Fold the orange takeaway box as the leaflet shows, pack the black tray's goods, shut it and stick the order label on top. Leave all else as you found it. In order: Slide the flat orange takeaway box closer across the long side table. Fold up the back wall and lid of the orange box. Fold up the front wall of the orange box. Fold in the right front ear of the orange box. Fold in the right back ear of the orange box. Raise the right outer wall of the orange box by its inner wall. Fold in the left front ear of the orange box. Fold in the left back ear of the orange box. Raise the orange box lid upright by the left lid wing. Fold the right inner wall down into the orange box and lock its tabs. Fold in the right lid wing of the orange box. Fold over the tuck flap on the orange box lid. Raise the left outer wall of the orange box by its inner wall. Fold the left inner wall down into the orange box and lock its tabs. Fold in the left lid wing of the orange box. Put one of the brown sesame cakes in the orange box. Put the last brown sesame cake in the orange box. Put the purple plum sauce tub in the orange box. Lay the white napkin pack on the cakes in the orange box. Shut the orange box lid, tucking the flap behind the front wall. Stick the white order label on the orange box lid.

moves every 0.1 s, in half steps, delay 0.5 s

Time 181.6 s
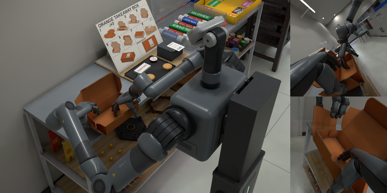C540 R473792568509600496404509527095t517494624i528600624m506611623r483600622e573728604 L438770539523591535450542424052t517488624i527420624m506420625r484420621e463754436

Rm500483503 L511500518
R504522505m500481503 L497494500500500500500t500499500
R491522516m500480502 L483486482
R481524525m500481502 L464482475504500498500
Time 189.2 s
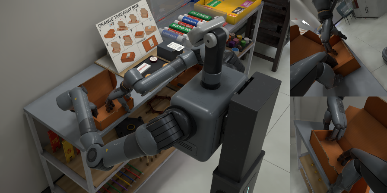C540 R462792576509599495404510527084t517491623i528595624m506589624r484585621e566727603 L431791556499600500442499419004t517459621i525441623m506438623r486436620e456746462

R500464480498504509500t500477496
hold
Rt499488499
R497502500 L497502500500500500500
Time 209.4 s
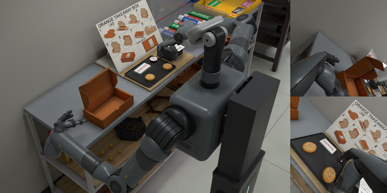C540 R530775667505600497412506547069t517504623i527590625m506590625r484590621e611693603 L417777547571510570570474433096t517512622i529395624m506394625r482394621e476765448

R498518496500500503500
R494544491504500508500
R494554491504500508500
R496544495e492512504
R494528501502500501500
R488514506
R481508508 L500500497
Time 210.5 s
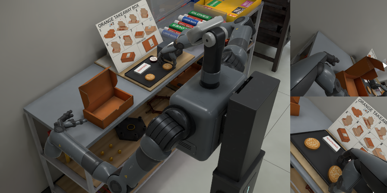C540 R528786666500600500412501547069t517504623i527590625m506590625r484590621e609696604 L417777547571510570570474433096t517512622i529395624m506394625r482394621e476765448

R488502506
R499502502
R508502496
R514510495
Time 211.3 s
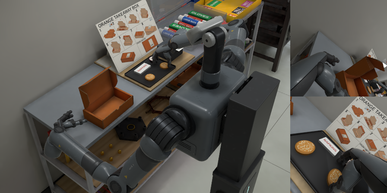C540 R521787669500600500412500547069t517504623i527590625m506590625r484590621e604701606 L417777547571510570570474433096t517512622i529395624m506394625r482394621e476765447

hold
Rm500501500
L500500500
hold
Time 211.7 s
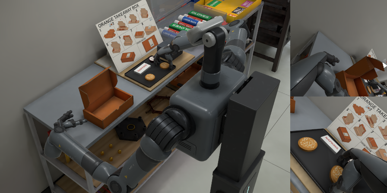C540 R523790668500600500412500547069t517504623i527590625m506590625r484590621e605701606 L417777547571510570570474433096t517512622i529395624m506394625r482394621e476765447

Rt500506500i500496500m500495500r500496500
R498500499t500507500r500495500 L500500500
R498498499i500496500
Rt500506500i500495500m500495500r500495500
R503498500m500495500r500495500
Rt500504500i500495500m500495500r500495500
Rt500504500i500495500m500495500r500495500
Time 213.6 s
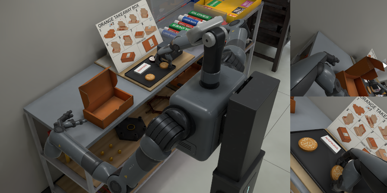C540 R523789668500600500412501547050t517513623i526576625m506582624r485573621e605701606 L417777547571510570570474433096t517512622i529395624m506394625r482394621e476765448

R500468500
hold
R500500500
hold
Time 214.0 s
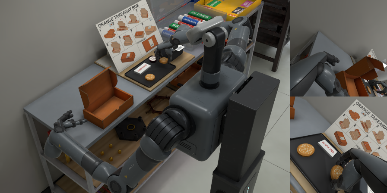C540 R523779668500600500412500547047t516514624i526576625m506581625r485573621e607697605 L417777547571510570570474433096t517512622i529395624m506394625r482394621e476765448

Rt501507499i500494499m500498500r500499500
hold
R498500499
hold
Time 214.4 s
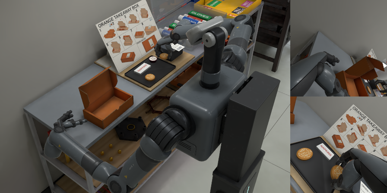C540 R523773668500600500412500547046t517515624i526575625m506580625r485572621e609694604 L417777547571510570570474433096t517512622i529395624m506394625r482394621e476765448

hold
R484500468500502500500
R459498421500506500500
R444498389500508500500
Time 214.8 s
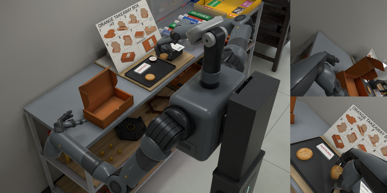C540 R523773668500600500412500547045t517516624i526575625m506580625r485572621e609694604 L417777547571510570570474433096t517512622i529395624m506394625r482394621e476765448

R436498379500508500500
R435498380500508500500e492506504
R436498383499508502500
R437498382499510502500
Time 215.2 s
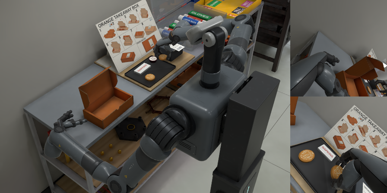C540 R520773664500600500412501548044t517516624i526574624m506579625r485572621e609693604 L417777547571510570570474433096t517512622i529395624m506394625r482394621e476765448

R440500381500510500500
R438498383502508501500
R437498384499508502500 L500500500
R433500386497506500500e422552516
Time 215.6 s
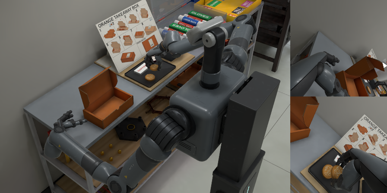C540 R507773638501600500415501553044t517516624i526574624m506579625r485572621e610693603 L417777547571510570570474433096t517512622i529395624m506394625r482394621e476765448

R427500391500504500500e405548513
R419500398
R414500402 L500500500
R414502415
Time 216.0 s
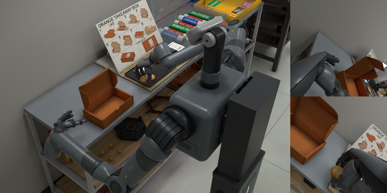C540 R493773612500600500419500559044t517516624i526574624m506579625r485572621e603701606 L417777547571510570570474433096t517512622i529395624m506394625r482394621e476765448

R415504430e396530478
R418504443m500498500r500499500e404518474
R418502450e409514468
R418504453e415512463
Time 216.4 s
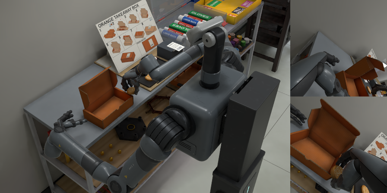C540 R477773588500600500421500561044t517516623i526574624m506579625r485572621e584712609 L417777547571510570570474434096t517512622i529395624m506394625r482394621e476765448

R420508454e419510458
R437524464
R460544480
R482560494
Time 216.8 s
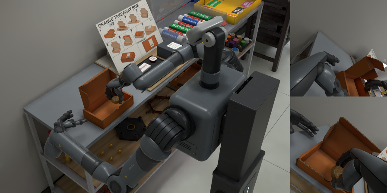C540 R458773574501600500421500561043t517517623i526574624m506579625r485571621e561719604 L417778547571510570570474434096t517512622i529395624m506394625r482394621e476765448

R494566501
R500560503
R500544503e500514493
R500528500
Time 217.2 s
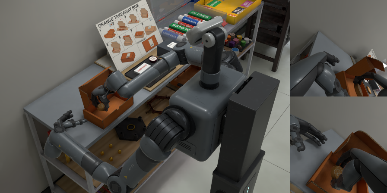C540 R443777565501600500421501561043t517517623i526574624m506579625r485571621e543722596 L417778547571510570570474433096t517512622i529395624m506394625r482394621e476765448

hold
R501502498
hold
R500500500
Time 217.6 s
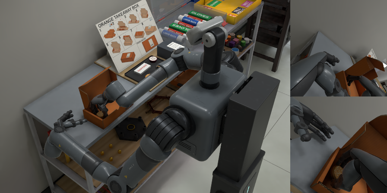C540 R441790565501600500421500561043t517517623i526574624m506578625r485571621e542728592 L417777547571510570570474433096t517512622i529395624m506394625r482394621e476765448

hold
hold
R499498502
hold
hold
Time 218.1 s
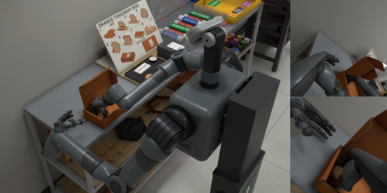C540 R441793565500600500421500561043t517517623i526574624m506578625r485571621e542729591 L417777547571510570570474433096t517512622i529395624m506394625r482394621e476765448

hold
hold
hold
R502498501
Rt500504500i500497500
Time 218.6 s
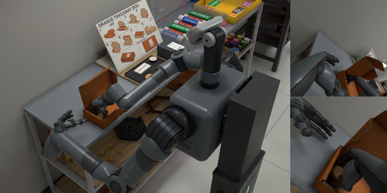C540 R441793565500600500421500561043t517517623i526574624m506578625r485571621e541729591 L417777547571510570570474433096t517512622i529395624m506394625r482394621e476765448

Rt500501500i500499500m500499500
R500492500t500499500i500501500m500501500r500501500
R500476500t500499500i500502500m500502500r500502500
R500456500t500498500i500502500m500503500r500503500
R503434500t500497500i500503500m500503500r500503500
R516426505t500493500i501508500m500506500r499510500e512464524
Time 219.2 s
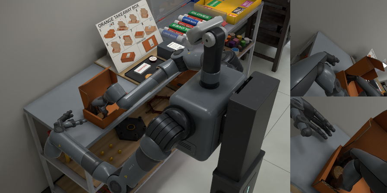C540 R441792565500600500421500561043t517516624i526574625m506578625r485571621e542729591 L417777547571510570570474433096t517512622i529395624m506394625r482394621e476765448

R547440524t500489500i501513500m500510500r499515500
R580460541t500491500m500507500r499515500
R603478556
R614488565e618476547
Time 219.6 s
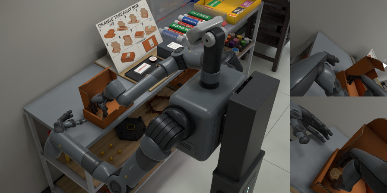C540 R441786565500600500421500561047t517515624i526576625m506581625r485573621e542727592 L417777547571510570570474433096t517512622i529395624m506394625r482394621e476765448

R614494572e627466539
R606496578e626460526
R595498590e620454514 L500500497
R584500594498496499500e609446502
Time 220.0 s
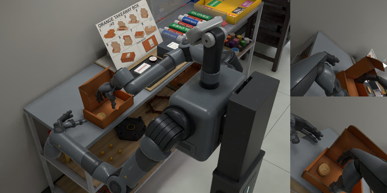C540 R453774571500600500421500561068t517505624i527588625m506589625r484588621e551721600 L417778547571510570570474433096t517512622i529395624m506394625r482394621e476765448

R568502589500486497500 L500500500
R551502582501474498500
R536504575500462500500
R527504571498454499500
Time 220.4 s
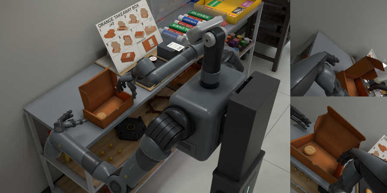C540 R477772588500600500421499561070t517503624i527589625m506590625r484590621e578715608 L417777547571510570570474433096t517512622i529395624m506394625r482394621e476765448

R525504567498450499500
R522502567500450500500
R522502567502452501500
R523502565500452500500
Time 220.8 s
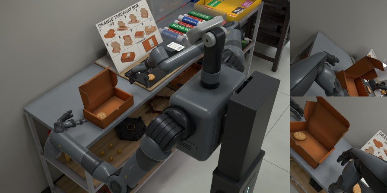C540 R491773606500600500413500549070t517503624i527589625m506590625r484590621e598704608 L417777547571510570570474433096t517512622i529395624m506394625r482394621e476765448

R526502565501452498500
R524502564501450498500
R523504563498450499500
R520502556497454500500
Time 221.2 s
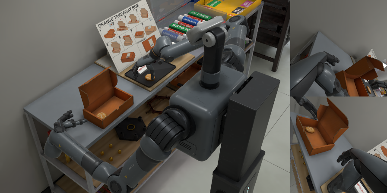C540 R496774621501600500401501514070t517503624i527589625m506590625r484590621e604696606 L417777547571510570570474433096t517512622i529395624m506394625r482394621e476765448

R513502532500472500500
L500500500
hold
R500498497500500500500
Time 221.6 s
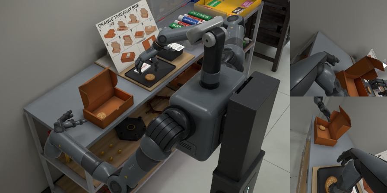C540 R501774636501600501402501478070t517503624i527589625m506590625r484590621e600696607 L417777547571510570570474433096t517512622i529395624m506394625r482394621e476765448

R500500500
hold
hold
hold
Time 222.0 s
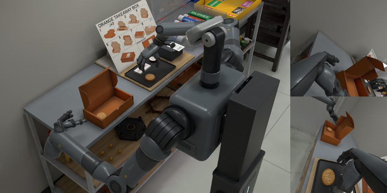C540 R503774642500600500408500462070t517503624i527589625m506590625r484590621e595700608 L417778547571510570570474434096t517512622i529395624m506394625r482394621e476765448

hold
R500500497
hold
hold
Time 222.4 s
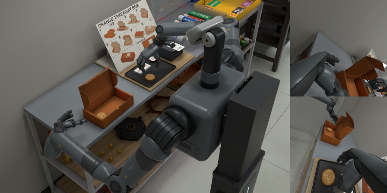C540 R503774642500600500408500462070t517503624i527589625m506590625r484590621e595700608 L417777547571510570570474433096t517512622i529395624m506394625r482394621e476765448

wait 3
R502530497
R505558494
R502560494e492516501
R501544498
R501534498
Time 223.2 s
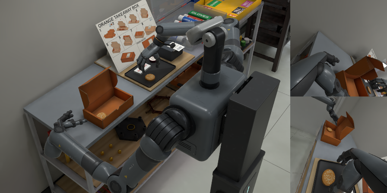C540 R503774641500600500408500462070t517503624i527589625m506590625r484590621e595700608 L417777547571510570570474433096t517512622i529395624m506394625r482394621e476765448

R503530500
R501518498
hold
Rm500501500
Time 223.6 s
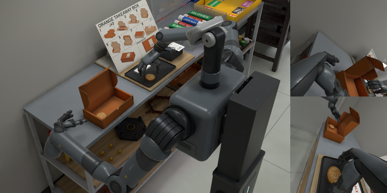C540 R503785640500600500408500462070t517503624i527589625m506590625r484590621e594703608 L417777547571510570570474433096t517512622i529395624m506394625r482394621e476765448

hold
hold
Rm500502500
Rt500501500i500498500m500499500r500499500
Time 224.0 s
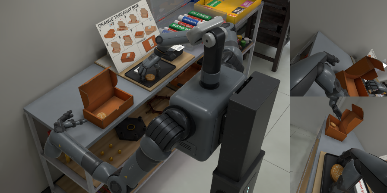C540 R504790640500600500408500462069t517503624i527589625m506589625r484590621e593706609 L417777547571510570570474433096t517512622i529395624m506394625r482394621e476765448

R498500499t500505500i499495500m500495500r500495500
R497498500i499495500
Rt500505500i499495500m500495500r500495500
R500498500t500504500i499495500m500495500r500495500
R503498500t500504500i500495500m500495500r500495500
Rt500504500i500495500m500495500r500495500
Rt500504500i500495500m500495500r500495500
Rt500499500i500495500m500499500r500495500
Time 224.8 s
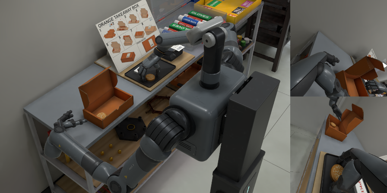C540 R503790640500600500408500462061t517507624i527585625m506585625r484586621e593706609 L417777547571510570570474433096t517512622i529395624m506394625r482394621e476765448

Rt500499500i500495500m500501500r500495500
Rt500504500i500499500m500499500r500495500
Rt501509500i500499500m500498500
hold
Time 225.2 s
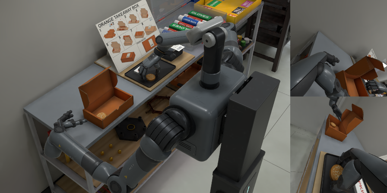C540 R504789640500600500408500462052t517511624i526579625m506580625r484580621e593706609 L417777547571510570570474433096t517512622i529395624m506394625r482394621e476765448

R500490500i500497499m500497499r500498500
R500478500t500507499i500495499m500496499
R500464500
R500454500
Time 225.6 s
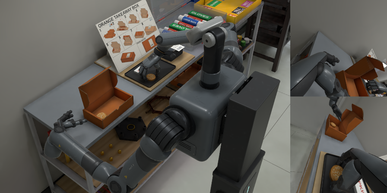C540 R504789640500600500408500462051t517510624i526576625m506580625r485574621e593706609 L417777547571510570570474433096t517512622i529395624m506394625r482394621e476765448

R499442502
R500436500
R500452500
R501480498
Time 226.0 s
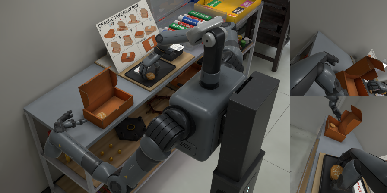C540 R504786640500600500408500462048t517513624i526576624m506579624r485572621e594705609 L417778547571510570570474433096t517512622i529395624m506394625r482394621e476765448

R500496500
hold
hold
Rt501506500i500496500m500497500r500499500
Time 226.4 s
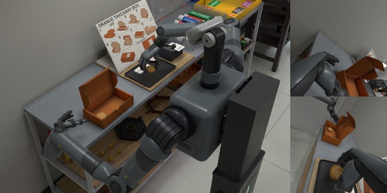C540 R504774640500600500408500462047t517514623i526576624m506578624r485572621e596700608 L417777547571510570570474433096t517512622i529395624m506394625r482394621e476765448

hold
hold
hold
hold
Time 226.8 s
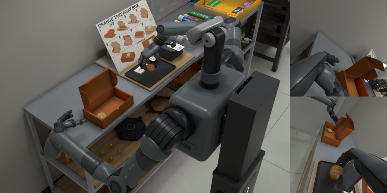C540 R504773640500600500408500462046t517514623i526575624m506578624r485572621e597699608 L417777547571510570570474433096t517512622i529395624m506394625r482394621e476765448

hold
R489500474500522500500
R480500447501542498500e530466490
R477498435503550500500
R475496433502550501500
R476498436499548502500t500507499i500495499m500496499r500499500
R476498439499548502500e512510497
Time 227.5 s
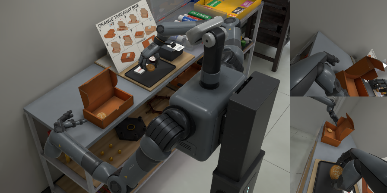C540 R504773640500600500408500462045t517514624i526575625m506577625r485571621e597699608 L417777547571510570570474433096t517512622i529395624m506394625r482394621e476765448

R476500439499548502500e507526500
R474498435500550503500
R473498437502552501500
R473498437502550501500
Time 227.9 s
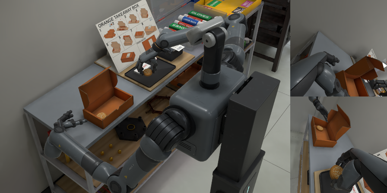C540 R499773628501600501400502495045t517515624i526575625m506577625r485571621e602693606 L417777547571510570570474433096t517512622i529395624m506394625r482394621e476765448

R464498432500542503500 L498500499
R451498425499532502500
R434500412500520500500e403550509
R419500405e386548501
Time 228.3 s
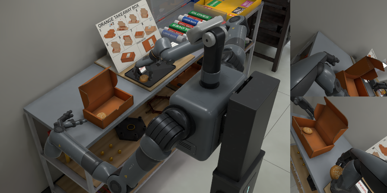C540 R494773614501600500405501531044t516515623i526574624m506576624r485570621e603697606 L417777547571510570570474433096t517512622i529395624m506394625r482394621e476765448

R410502417e383540492
R407504437
R407506457
R412510471 L502500501
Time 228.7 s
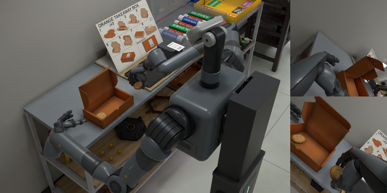C540 R486772599500600500419500559044t516515623i526574624m506576624r485570621e593708608 L417777547571510570570474433096t517512622i529395624m506394625r482394621e476765448

R432526483 L502500501
R458548493
R479562501e484526485 L502498501
R494568505e494526488
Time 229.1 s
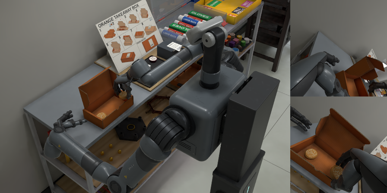C540 R467773582501600500421500562043t516515623i526574624m506576624r485570621e569717607 L417777547570510570570474434096t517512622i529395624m506394625r482394621e476765448

R499560504e500524490
R502546501e500520493
R500524500
hold
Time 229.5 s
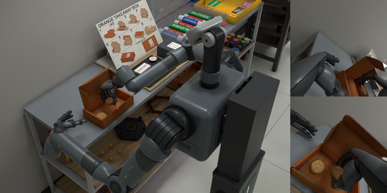C540 R452779577501600500421501562043t516515623i526574624m506576624r485570621e554722601 L417778547570510570570474434096t517512622i529395624m506394625r482394621e476765448

L500500497
hold
hold
hold
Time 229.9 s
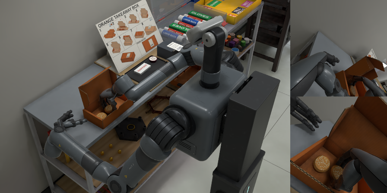C540 R451791578500600500421500562043t516515623i526574624m506576624r485570621e553727599 L417777547571510570570474433096t517512622i529395624m506394625r482394621e476765448

hold
hold
hold
hold
